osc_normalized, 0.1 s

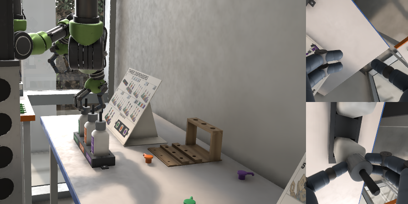R 305 101 122, -38 4 -92, -92 8 39, 28, tips 0 -22 127, 12 21 129, -12 25 131. L 367 385 242, 0 0 -100, -34 94 0, 45, tips 0 32 130, 12 -31 131, -12 -31 131. Base. Camera -479 -1051 464, 69 69 -20, 71 -70 5

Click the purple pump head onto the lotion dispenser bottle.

[0.001, 0.006, 0.000, -0.001, -0.004, -0.227, 0.84, 0.000, 0.000, 0.000, 0.000, 0.000, 0.000, 0.000, 0.000, 0.000, -0.001, -0.003, 0.001, 0.000, 0.000, 0.000, 0.28, 0.000, 0.000, 0.000, 0.000, 0.000, 0.000, 0.000, 0.000, 0.000, 0.000, 0.000, 0.000]
